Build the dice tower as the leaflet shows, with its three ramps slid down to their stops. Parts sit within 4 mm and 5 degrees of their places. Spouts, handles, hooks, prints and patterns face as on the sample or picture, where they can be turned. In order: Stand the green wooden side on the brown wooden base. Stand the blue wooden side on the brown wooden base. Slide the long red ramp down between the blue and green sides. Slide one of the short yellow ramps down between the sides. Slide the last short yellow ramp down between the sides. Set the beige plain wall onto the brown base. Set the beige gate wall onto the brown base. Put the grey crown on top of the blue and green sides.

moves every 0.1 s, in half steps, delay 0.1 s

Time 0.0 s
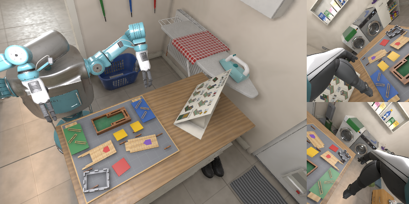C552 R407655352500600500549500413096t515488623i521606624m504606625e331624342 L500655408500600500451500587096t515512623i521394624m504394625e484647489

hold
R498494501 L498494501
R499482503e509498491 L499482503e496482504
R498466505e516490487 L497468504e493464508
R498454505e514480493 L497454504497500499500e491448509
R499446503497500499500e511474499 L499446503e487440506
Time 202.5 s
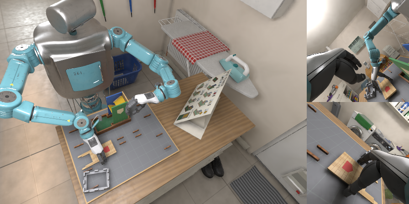C552 R453728335507600504552499415096t515491624i521601626m504602625e370649350 L490667363448579468572561533024t515473624i521434625m504433625e524666449

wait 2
R500500500
hold
Rt500504501i500501500m500498500
Rt500506501i500499500m500495500
hold
Rt500504500i500497500m500495500
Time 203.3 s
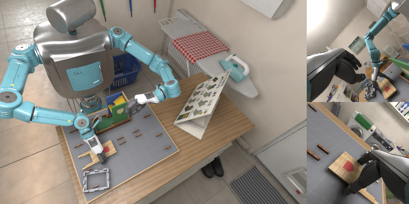C552 R453728335507600503552499415090t515495625i521600626m504599625e370649350 L490667363448579468572561533024t515473624i521434625m504433625e524666449

Rt500503500i500497500m500495500
Rm500495500
Rt500503500i500497500m500495500
Rm500495500
Rt500503500m500495500
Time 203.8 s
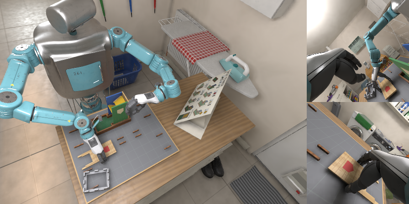C552 R453728335507600503552499415080t515499625i521595626m504593625e370649350 L490667363448579468572561533024t515473624i521434625m504433625e524666449

Rt500498500i500498500m500501500
Rm500501500
hold
Rt500499500i500498500
Rt500499500
hold
Rt500499500i500498500
Rt500499500
hold
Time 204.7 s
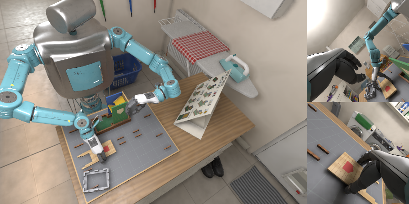C552 R453728335507600503552499415081t515496625i521591626m504593625e370649350 L490667363448579468572561533024t515473624i521434625m504433625e524666449

Rt500499500i500498500
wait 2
Ri500498500
hold
Ri500498500
Rt500501500i500502500
Rt500506501i500499500m500498500
Rt501510502i500496500m500497500
hold
Ri500494500m500497500
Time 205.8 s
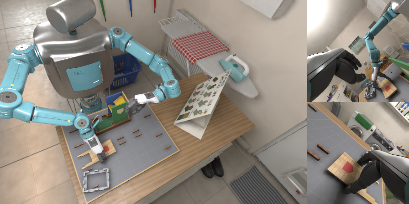C552 R453728335507600503552499415078t515497625i521589626m504591625e370649350 L490667363448579468572561533024t515473624i521434625m504433625e524666449

Rt500507501
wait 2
R500498500
R500492500
R500482500
R500472500501500497500
R504460505504500494500
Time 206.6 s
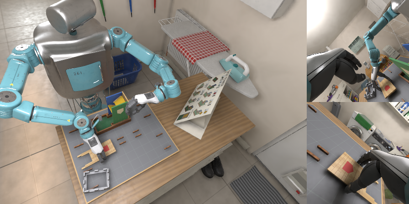C552 R453726335507600503552499415077t515498625i521589626m504590626e369648350 L490667363448579468572561533024t515473624i521434625m504433625e524666449

R511454508506500489500e487478500
R518450516509502481500e479482499
R525450521512502474500e477492498
R527452525515502471500e474500497
R529450524516502468500e474504497
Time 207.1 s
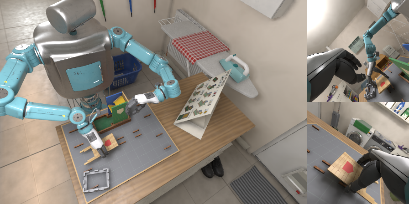C552 R457714338521597510551498414077t515498625i521589626m504590626e365644349 L490667363448579468572561533024t515473624i521434625m504433625e524666449

R530452526516502468500e481508498
R530452526514502469500
R531452528514502469500
R531452528514500469500
R530454526516500468500
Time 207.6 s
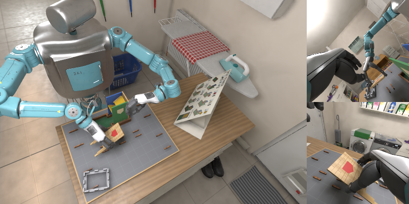C552 R466701346548585522548495413077t515498625i521589626m504590626e360647349 L490667363448579468572561533024t515473624i521434625m504433625e523666449

R529454524516502468500
R529458524514502469500
R526462523512502474500e502522499
R518472516509502481500e504514500
R511482510505500487500e503512501
